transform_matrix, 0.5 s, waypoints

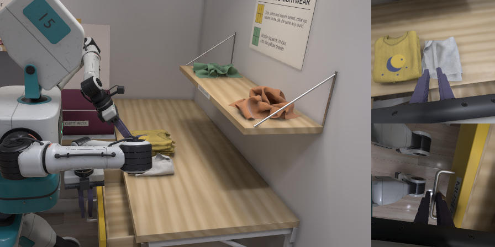R 226 -54 710, 4 -1 -100, 100 0 4, 15. L 395 127 913, 57 0 -82, 0 -100 0, 20. Base. Camera 218 -1171 1504, 27 89 -36, 96 -26 9
right matrix: -0.005 0.999 0.045 0.226 1.000 0.005 -0.007 -0.054 -0.007 0.045 -0.999 0.710; gripper: 0.015
left matrix: 0.820 -0.004 0.572 0.395 -0.005 -1.000 0.001 0.127 0.572 -0.004 -0.820 0.913; gripper: 0.020
base: 0.000 0.000 0.000

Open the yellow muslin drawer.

right matrix: -0.005 1.000 0.007 0.216 1.000 0.005 -0.006 -0.054 -0.006 0.007 -1.000 0.710; gripper: 0.014
left matrix: 0.823 -0.002 0.568 0.395 -0.001 -1.000 -0.002 0.127 0.568 0.001 -0.823 0.913
